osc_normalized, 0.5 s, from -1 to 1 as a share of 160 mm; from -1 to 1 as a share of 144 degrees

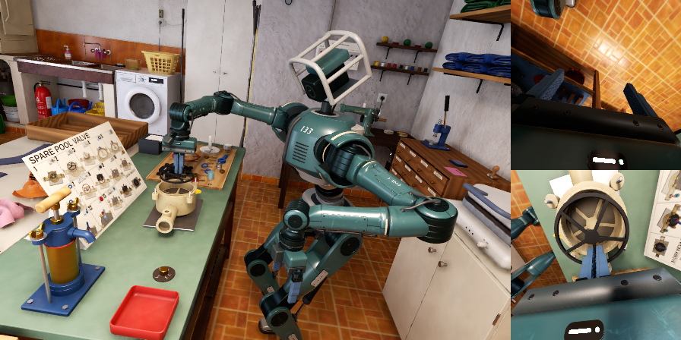R 535 -55 981, 0 0 -100, 96 -27 0, 4. L 281 403 853, 0 0 -100, 0 100 0, 110. Base. Camera 602 989 1437, -30 -87 -38, -95 27 12

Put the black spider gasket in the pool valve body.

[0.003, 0.014, -0.022, 0.000, 0.000, 0.000, 1.00, 0.000, 0.000, 0.000, 0.000, 0.000, 0.000, -1.00, 0.000, 0.000, 0.000]
